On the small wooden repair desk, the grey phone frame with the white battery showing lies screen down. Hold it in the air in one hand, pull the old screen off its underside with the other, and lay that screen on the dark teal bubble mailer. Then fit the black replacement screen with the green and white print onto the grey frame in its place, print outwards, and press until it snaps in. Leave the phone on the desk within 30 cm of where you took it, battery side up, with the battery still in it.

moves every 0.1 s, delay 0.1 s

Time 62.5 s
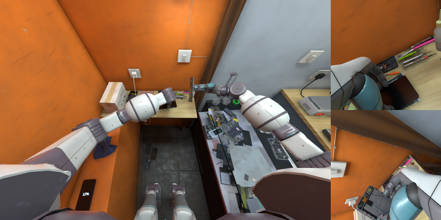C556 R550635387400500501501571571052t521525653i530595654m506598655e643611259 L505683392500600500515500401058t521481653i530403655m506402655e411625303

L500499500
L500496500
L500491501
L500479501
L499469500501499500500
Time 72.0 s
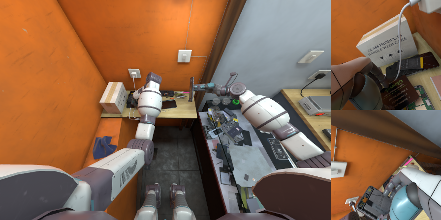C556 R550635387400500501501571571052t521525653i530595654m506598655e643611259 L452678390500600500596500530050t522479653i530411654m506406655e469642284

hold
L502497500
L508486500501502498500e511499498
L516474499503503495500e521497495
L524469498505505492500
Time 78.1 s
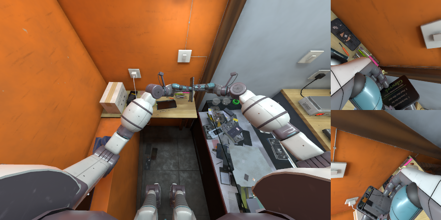C556 R551635388400500501501571571052t521525653i530595654m506598655e643611259 L539636387600503498501430428051t522479653i530410654m506406655e424647274

Lt500507500i500488501
Lt500507500i500490500
L501500499t500507500i500497500
hold
Li500502500
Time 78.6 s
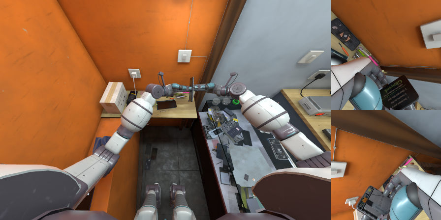C556 R550635387400500501500571571052t521525653i530595654m506598655e643611259 L539636387600503498501430428068t521487653i530397655m506399655e424647274

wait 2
Lt500499501
hold
Lt500498501
L499500500t500498500
L498500500t500497500
L496500500t500497499
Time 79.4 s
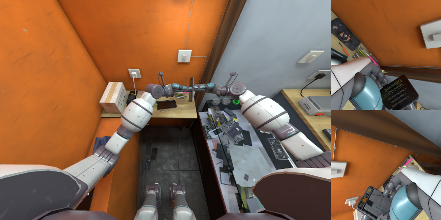C556 R550635387400500501501571571052t521525653i530595654m506598655e643611259 L539636387600503498501430429068t521487654i530399655m506399655e424647274

L493500500
L490500500
L486500500
L483499500t500501500
L489499500
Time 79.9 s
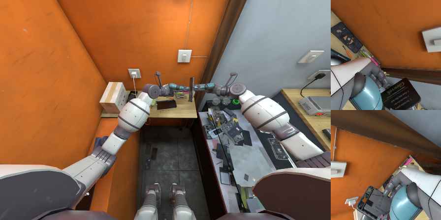C556 R550635387400500501501571571052t521525653i530595654m506598655e643611259 L533636387600503498501430429065t521485653i530399655m506399655e420647273

hold
L500500500
hold
L497499500500500501500
R499501500504496499500 L483495500500500507500
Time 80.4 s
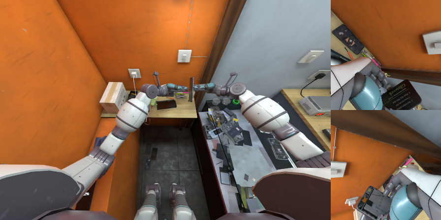C556 R550635387400500501501571571052t521525653i530595654m506598655e643611259 L532636387600504498501430429066t521485653i530399655m506399655e419646273

R498503500508493497500 L468490501501500512500
R497505500510490496500 L460487502500500515500
R497506499512488496500 L460488501500501516500
R498506499513487496500 L466490500500501514500
R498506500513487496500 L476493500500501510500
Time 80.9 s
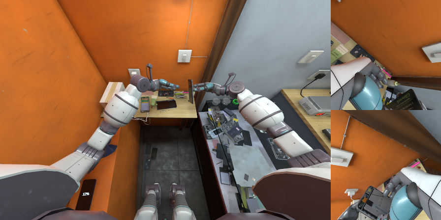C556 R549638386402508483490556582052t521525653i530595654m506598655e637616263 L513632388596528499519433428066t521485653i530399655m506399655e404639278

R497506500513487496500 L487496500
R496506499513487495500 L496498500500501502500
R497506499513488495500
R497505499513488496500 L500499500500500500500
R497506498513487496500 L500500500
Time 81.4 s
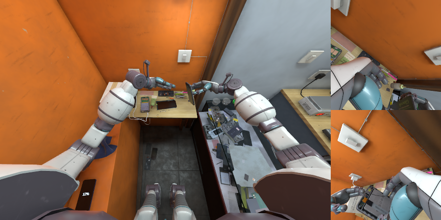C556 R548643385409523464474536589052t521525653i530595654m506598655e631618269 L509631388594533498521434428066t521485653i530399655m506399655e401637280

R496505498513487495500
R497505498513487495500
R496505498513487496500 Le497498501
R496505498512487496500
R496505498512487495500
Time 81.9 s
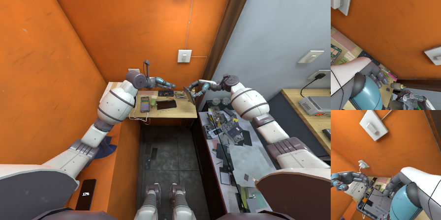C556 R546646383422540451454518587052t521525653i530595654m506598655e626619277 L509631388594533498521434428066t521485653i530399655m506399655e401637280

R496505499513487495500
R496506498513487495500
R496505497513488496500e497496511
R496505497513488496500
R496505497513487495500
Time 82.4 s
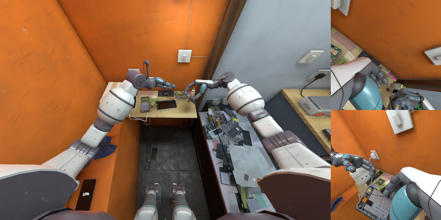C556 R545650382439559447436502577052t521525653i530595654m506598655e623617283 L509631388594533498521434428066t521485653i530399655m506399655e401637280

R496505497513487495500
R496506497513487496500
R496505497513487496500
R496504497513487495500 L500500500
R496505496513487495500
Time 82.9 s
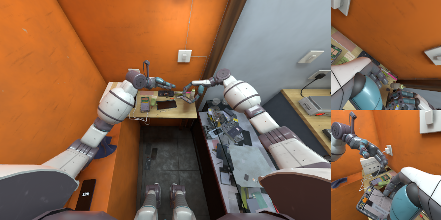C556 R543654380457576451419492558052t521525653i530595654m506598655e621616287 L509631388594533498521434428066t521485653i530399655m506399655e401637280

R496506496512488495500
R496505496512488496500
R496505496513487496500
R495506495513487496500
R496506495513487495500
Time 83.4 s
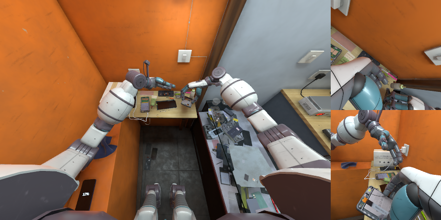C556 R542658378475589463407488535052t521525653i530595654m506598655e620616288 L509631388594533498521434428066t521485653i530399655m506399655e401637280

R496506495513487495500
R496506495513487496500
R496506495513488496500
R497506495513488495500
R497507495512487495500
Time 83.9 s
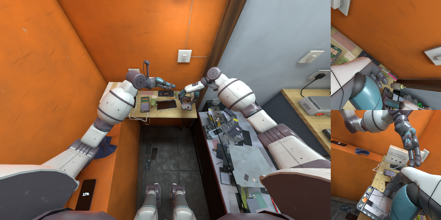C556 R541662376490598482401491509052t521525653i530595654m506598655e621615288 L509631388594533498521434428066t521485653i530399655m506399655e401637280

R496510496512487496500
R497515498512488496500
R500527503509491497500e498502499
R503536509506495498500
R504535511
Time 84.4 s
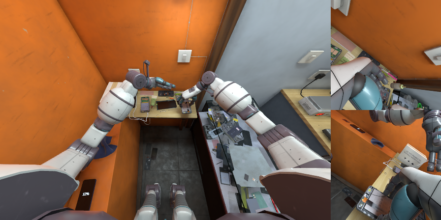C556 R541674378498600499401498490052t521525653i530595654m506598655e620617288 L509631388594533498521434428066t521485653i530399655m506399655e401637280

R503528509500499500500
R502518506
R500511501
R500508499
R500507500
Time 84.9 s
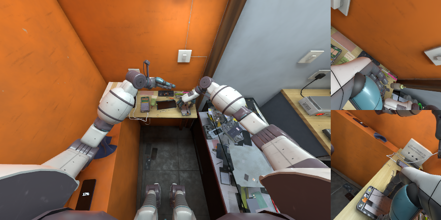C556 R542684380498600499401498489052t521525653i530595654m506598655e616619289 L510631388594533498521434428066t521485653i530399655m506399655e401637280

hold
R500501500501500500500
hold
hold
R500500500
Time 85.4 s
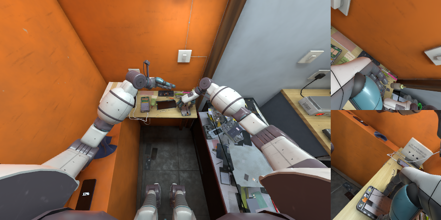C556 R542685381498600500401498489052t521525653i530595654m506598655e616619289 L509631388594533498521434428066t521485653i530399655m506399655e401637280

R500498500t502514497i499495499m500493498
Rt501497500i500504500m500502499
Rt500486500i500511500m500508499
Rt500483501i500512501m500509500
Ri500509500
Rt500494500i500503500
